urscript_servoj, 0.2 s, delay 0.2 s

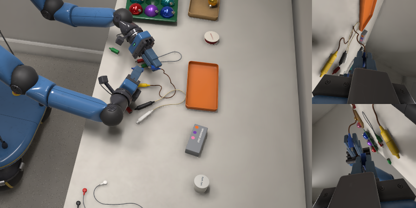R joints 8 49 44 85 -91 24, 722 -85 80, 14 99 -9, -37 -4 -93, 13. L joints -12 36 76 41 -47 66, 781 -42 84, 73 -64 -26, 36 3 93, 12. Torso joints 467. Camera 949 -1210 1398, -8 60 -79, 97 22 7
servoj([0.1446, 0.8591, 0.7661, 1.4763, -1.5832, 0.4248]) # right
rq_move(219) # right
servoj([-0.2102, 0.6248, 1.3270, 0.7093, -0.8128, 1.1554]) # left
rq_move(223) # left
set_torso([0.467])

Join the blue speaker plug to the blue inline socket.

rq_move(255) # right
servoj([-0.2254, 0.5567, 1.3787, 0.7009, -0.7882, 1.1554]) # left
rq_move(255) # left
